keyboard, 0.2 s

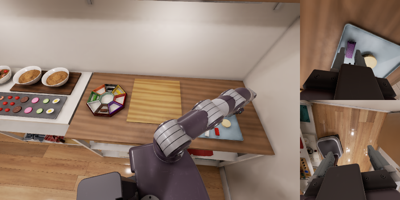R 520 591 -416, 0 100 0, 21 0 -98, 94. L 557 808 429, 0 100 0, 12 0 -99, 30. Base. Head 78 56. Camera 843, 0 83 56, 100 0 0

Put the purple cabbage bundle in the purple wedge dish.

L> f11
